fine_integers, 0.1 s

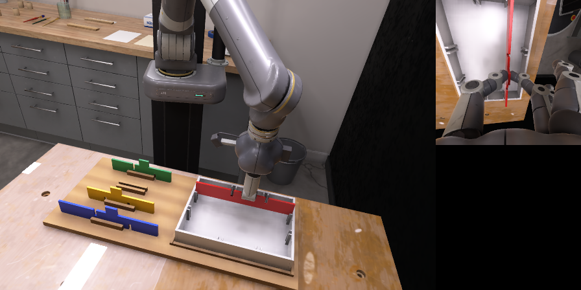R 589 222 964, -12 3 -99, -96 25 12, 0, tips 0 -11 175, 30 97 176, 0 10 178, -30 97 176. Camera 1107 81 1455, -81 8 -58, 3 100 9
58921,22173,96448,18710,-24220,-1470,0,0,-1150,17519,3034,9698,17578,0,955,17771,-3034,9698,17578

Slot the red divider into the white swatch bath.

58930,22203,96035,18723,-24231,-1468,57,0,1484,16063,3034,9662,17595,0,-3043,15186,-3034,9662,17595
